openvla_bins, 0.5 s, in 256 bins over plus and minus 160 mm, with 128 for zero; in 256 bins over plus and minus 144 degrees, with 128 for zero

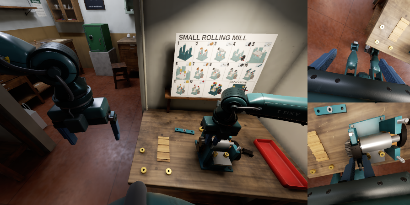R 231 158 463, 0 79 61, 100 5 -7, 20. L -165 99 326, 0 79 61, 99 -8 9, 110. Base. Camera 548, 0 -79 -61

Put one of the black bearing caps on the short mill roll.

128 135 134 128 128 128 0 128 128 128 128 128 128 255 128 128 128
